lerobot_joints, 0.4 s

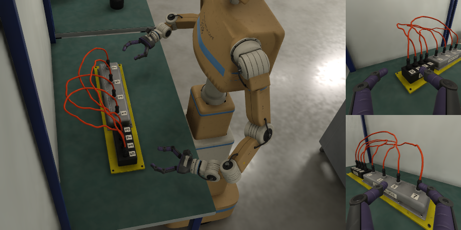R joints -20 11 29 90 -59 16 89, 361 -294 156, 85 51 -12, 52 -86 0, 69, tips 0 -43 146, 0 42 147. L joints -16 19 32 79 -63 21 88, 368 347 155, 84 -52 -12, -53 -85 0, 69, tips 0 43 146, 0 -43 146. Torso joints 703. Base. Camera 653 1211 1501, -23 -61 -76, -96 25 9
{"right_j1.pos": -20.0, "right_j2.pos": 10.8, "right_j3.pos": 29.3, "right_j4.pos": 89.7, "right_j5.pos": -58.7, "right_j6.pos": 15.8, "right_j7.pos": 88.9, "right_grip.pos": 55, "right_thumb_x.pos": 0.0, "right_thumb_y.pos": -43.3, "right_thumb_z.pos": 145.9, "right_index_x.pos": 0.0, "right_index_y.pos": 42.4, "right_index_z.pos": 146.7, "left_j1.pos": -15.8, "left_j2.pos": 19.0, "left_j3.pos": 31.5, "left_j4.pos": 79.4, "left_j5.pos": -63.2, "left_j6.pos": 21.3, "left_j7.pos": 88.4, "left_grip.pos": 55, "left_thumb_x.pos": 0.0, "left_thumb_y.pos": 43.4, "left_thumb_z.pos": 145.7, "left_index_x.pos": 0.0, "left_index_y.pos": -42.7, "left_index_z.pos": 146.3, "t1.pos": 702.9, "forward.pos": 0.0, "left.pos": 0.0, "turn_left.pos": 0.0}

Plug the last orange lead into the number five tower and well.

{"done": true}
